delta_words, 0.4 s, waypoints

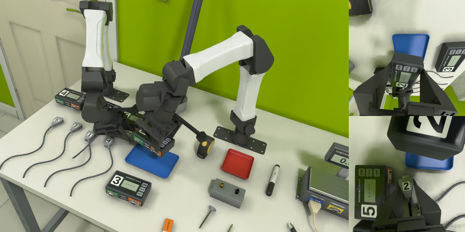R -91 729 724, 44 90 -9, -17 -1 -99, 30. L 33 654 629, -23 96 14, -59 -2 -81, 71. Camera 751, 6 65 76, 100 -10 0

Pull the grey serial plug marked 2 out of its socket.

R right 2 down 8 tipright 2 close 10 L left 5 down 40 near 10 tipaway 2 ccw 9 tipleft 1 close 6
